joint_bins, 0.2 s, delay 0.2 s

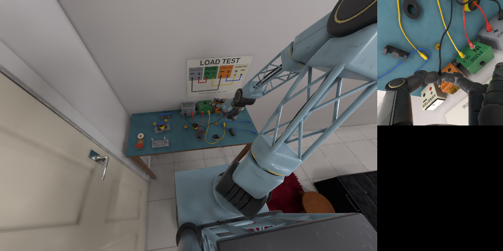R joints 50 25 30 137 -15 2 -47, 561 -150 937, 37 6 -93, 73 60 33, 4, tips 0 -16 157, 30 124 158, 0 12 160, -30 118 163. Torso joints 520. Camera 12 194 1664, 55 -8 -83, -15 -99 0

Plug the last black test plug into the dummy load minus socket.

146 142 144 117 150 146 76 0 128 128 128 128 128 128 128 128 128 128 128 128 128
